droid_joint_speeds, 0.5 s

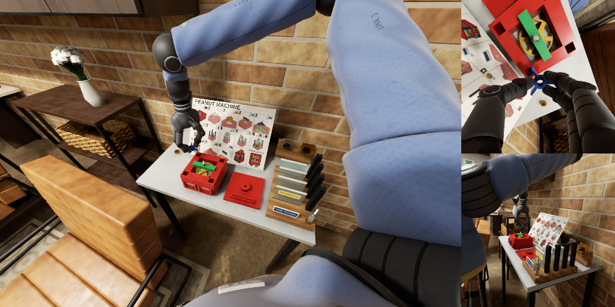R joints 121 23 -115 114 -67 21 71, 678 -31 130, 1 1 -100, -30 95 0, 15, tips 0 -19 176, 15 18 177, -15 19 177. Torso joints 602. Base. Head -19 43. Camera 135 -30 575, 68 -23 -69, -32 -95 0

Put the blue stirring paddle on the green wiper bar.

[0.07, 0.16, 0.03, 0.36, 0.01, -0.04, 0.03, 1.00, 0.000, 0.000, 0.000, 0.000, 0.000, 0.000, 0.000, 0.000, 0.000, 0.001, 0.000, 0.000, 0.000, 0.00, 0.00]
